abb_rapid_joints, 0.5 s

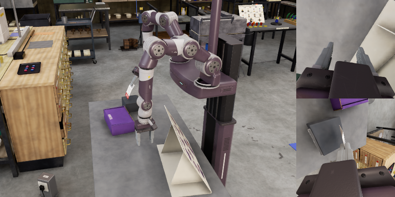R joints 62 38 42 106 -57 -39 -99, 313 -418 188, 58 3 -82, 82 2 58, 0. L joints 5 52 20 104 1 3 -92, 402 219 149, 1 0 -100, -100 -7 -1, 60. Torso joints 902. Base. Camera 731 1430 1026, -25 -86 -45, -96 28 -1
T_ROB_R: MoveAbsJ [62.3,37.9,42.4,106.2,-57.4,-38.6,-98.6], vmax, fine, tool0;
T_ROB_R: g_MoveTo 0.4;
T_ROB_L: MoveAbsJ [5.3,52.1,19.5,104.4,0.7,3.5,-92.2], vmax, fine, tool0;
T_ROB_L: g_MoveTo 60.0;
Set_torso [902.4];
Set_base [0.0,0.0,0.0];

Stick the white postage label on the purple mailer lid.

T_ROB_R: MoveAbsJ [49.7,36.0,46.4,106.3,-44.8,-41.1,-99.4], vmax, fine, tool0;
T_ROB_R: g_MoveTo 0.0;
T_ROB_L: MoveAbsJ [5.2,52.2,19.5,104.3,0.4,3.6,-91.9], vmax, fine, tool0;
Set_base [0.0,-0.1,0.0];
